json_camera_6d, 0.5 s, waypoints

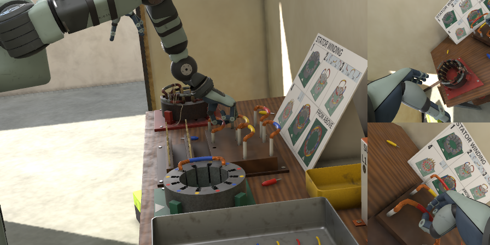R 113 9 1565, 9 94 32, 99 -11 3, 0, tips 15 29 90, 16 45 91, 5 36 59, -9 34 53. L -179 -274 1796, 11 94 31, -92 21 -32, 81, tips 13 10 103, 18 -89 104, 3 -89 105, -11 -90 102. Base. Camera 574, -10 -95 -31
{"right": {"position": [0.113, 0.009, 1.565], "rotation": [-0.059, -0.320, 0.946, 0.994, -0.108, 0.025], "gripper": 0.000, "thumb": [0.015, 0.029, 0.090], "index": [0.016, 0.045, 0.091], "middle": [0.005, 0.036, 0.059], "ring": [-0.009, 0.034, 0.053]}, "left": {"position": [-0.179, -0.274, 1.796], "rotation": [0.369, 0.253, -0.894, -0.923, 0.212, -0.320], "gripper": 0.081, "thumb": [0.013, 0.010, 0.103], "index": [0.018, -0.089, 0.104], "middle": [0.003, -0.089, 0.105], "ring": [-0.011, -0.090, 0.102]}, "base": [0.000, 0.000, 0.000]}

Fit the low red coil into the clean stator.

{"right": {"position": [0.109, -0.036, 1.550], "rotation": [-0.059, -0.320, 0.946, 0.994, -0.108, 0.026], "gripper": 0.000, "thumb": [0.017, 0.046, 0.081], "index": [0.019, 0.031, 0.082], "middle": [0.005, 0.036, 0.055], "ring": [-0.009, 0.034, 0.050]}, "left": {"position": [-0.179, -0.274, 1.796], "rotation": [0.369, 0.255, -0.894, -0.923, 0.213, -0.320], "gripper": 0.081, "thumb": [0.013, 0.010, 0.103], "index": [0.018, -0.089, 0.104], "middle": [0.003, -0.089, 0.105], "ring": [-0.011, -0.090, 0.102]}, "base": [0.000, 0.000, 0.000]}
